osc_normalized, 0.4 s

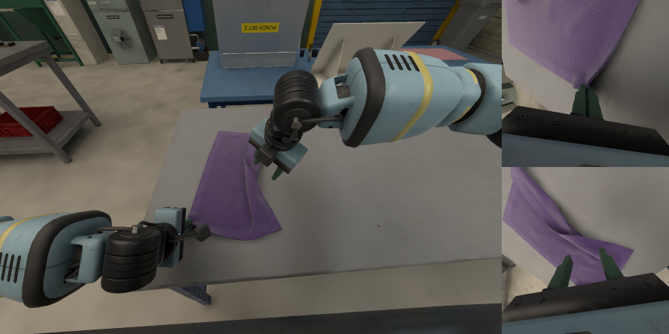R 504 -60 138, 23 13 -96, -66 -70 -25, 50. L 416 154 21, 60 -7 -80, -79 8 -60, 3. Base. Head -3 48. Camera 203 -4 479, 67 -3 -74, -5 -100 0

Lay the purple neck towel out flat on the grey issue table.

[0.165, 0.025, -0.009, -0.143, -0.023, 0.345, 0.09, 0.000, 0.000, 0.000, 0.000, 0.000, 0.000, 0.94, 0.000, 0.000, 0.000, 0.000, 0.000]
